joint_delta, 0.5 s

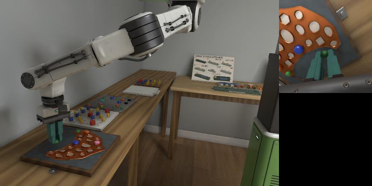R joints -82 81 113 81 -84 -66 24, 712 318 67, 0 0 -100, 44 90 0, 14. Torso joints 541. Base. Camera 279 904 431, 22 -94 -27, -97 -25 5

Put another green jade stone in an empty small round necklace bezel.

R499484493446495502519486 B500500500
